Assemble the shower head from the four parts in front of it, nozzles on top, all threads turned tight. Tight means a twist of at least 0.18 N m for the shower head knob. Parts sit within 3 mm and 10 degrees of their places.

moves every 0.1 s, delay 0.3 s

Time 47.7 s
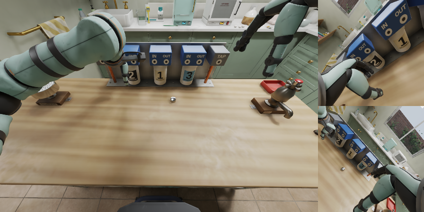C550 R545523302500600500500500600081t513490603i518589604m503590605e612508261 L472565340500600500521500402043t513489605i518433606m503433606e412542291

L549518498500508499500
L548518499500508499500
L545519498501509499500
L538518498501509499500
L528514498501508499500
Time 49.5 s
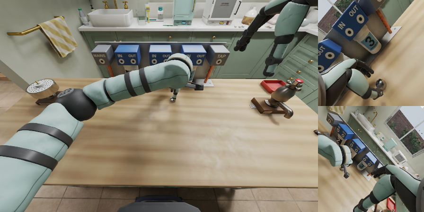C550 R545523302500600500500500600081t513490603i518589604m503590605e612508261 L516584339500600500493500400043t513489605i518433606m503433606e443554297

hold
L499503499t500497500i500503500m500503500
L499508499501500501500t500494500i500505500m500505500
L499511498i500505500m500505500
L499513498500500500500t500495500i500506500m500506500
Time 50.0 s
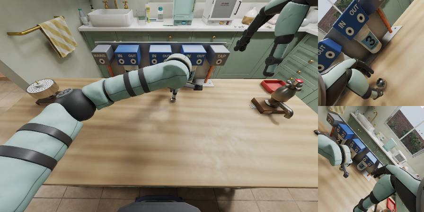C550 R545523302500600500499500600081t513490603i518589604m503590605e612508261 L516584339500600500493500400043t513489605i518433606m503433606e442554297

L499510499t500496500i500506500m500506500
L499505499t500496500i500506500m500506500
Lt500495500i500506500m500506500
Lt500495500i500506500m500506500
Lt500500499i500501500m500506500
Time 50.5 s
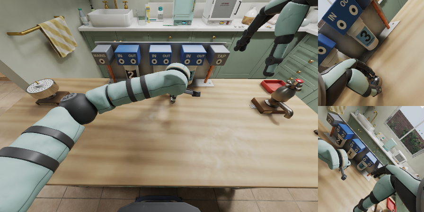C550 R545523302500600500500500600081t513490603i518589604m503590605e612508261 L516591339500600500493500400026t513481605i518442606m503443606e442558296

Lm500506499
L499499499t500493499i499506499m500501499
Lt501486497i499510497m500501498
Lt501484497i499510497
Lt501486497m500502499
